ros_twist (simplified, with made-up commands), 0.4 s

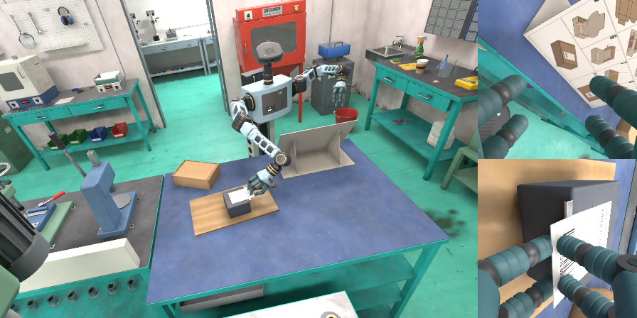R 570 -472 90, -16 -75 -64, -14 -62 77, 0, tips 19 -8 128, 19 7 128, -19 7 129, -19 -7 129. L 342 319 230, 47 -59 -66, 21 -65 73, 48, tips 18 32 131, 19 -32 131, -19 -33 131, -19 32 131. Base. Camera 1370 -858 936, -74 32 -58, 48 87 -13

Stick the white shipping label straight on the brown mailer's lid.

right_twist: {linear: {x: 0.002, y: 0.008, z: 0.090}, angular: {x: 0.00, y: 0.00, z: 0.00}}
right_gripper: {position: 0.000}
right_thumb: {thumb_x: 0.000, thumb_y: 0.000, thumb_z: 0.000}
right_index: {index_x: 0.000, index_y: 0.000, index_z: 0.000}
right_middle: {middle_x: 0.000, middle_y: 0.000, middle_z: 0.000}
right_ring: {ring_x: 0.000, ring_y: 0.000, ring_z: 0.000}
left_twist: {linear: {x: 0.001, y: -0.002, z: 0.000}, angular: {x: 0.00, y: 0.00, z: 0.00}}
left_gripper: {position: 0.048}
left_thumb: {thumb_x: 0.000, thumb_y: 0.000, thumb_z: 0.000}
left_index: {index_x: 0.000, index_y: 0.000, index_z: 0.000}
left_middle: {middle_x: 0.000, middle_y: 0.000, middle_z: 0.000}
left_ring: {ring_x: 0.000, ring_y: 0.000, ring_z: 0.000}
cmd_vel: {linear: {x: 0.000, y: 0.000}, angular: {z: 0.000}}
